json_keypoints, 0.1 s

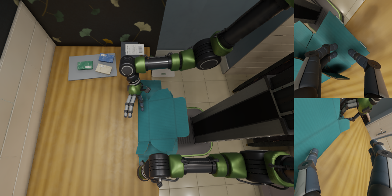R 501 -40 950, 2 88 -47, 52 39 76, 126, tips 0 -74 146, 12 74 147, -12 74 147. L 440 212 884, -19 -14 -97, 79 56 -24, 25, tips 0 21 145, 12 -21 147, -12 -21 147. Base. Camera 505 143 1675, -8 -33 -94, -100 6 7
{"right": {"points": [498.7, -146.4, 1005.8, 463.8, -68.6, 894.2, 539.2, -11.9, 1005.8], "thumb": [0.0, -74.1, 146.1], "index": [11.5, 74.0, 146.8], "middle": [-11.5, 74.0, 146.8]}, "left": {"points": [463.1, 229.3, 1000.8, 457.7, 224.8, 878.9, 421.8, 199.6, 889.8], "thumb": [0.0, 21.3, 145.1], "index": [11.5, -21.0, 146.8], "middle": [-11.5, -21.0, 146.8]}, "base": [0.0, 0.0, 0.000]}

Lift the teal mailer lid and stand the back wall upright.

{"right": {"points": [518.1, -150.1, 1014.0, 483.3, -73.0, 901.8, 557.6, -15.3, 1013.6], "thumb": [0.0, -104.8, 126.5], "index": [11.5, 73.9, 146.9], "middle": [-11.5, 73.9, 146.9]}, "left": {"points": [463.9, 230.7, 988.9, 467.5, 233.2, 863.5, 409.6, 192.4, 882.4], "thumb": [0.0, 48.6, 149.1], "index": [11.5, -20.8, 147.0], "middle": [-11.5, -20.8, 147.0]}, "base": [0.0, 0.1, 0.000]}
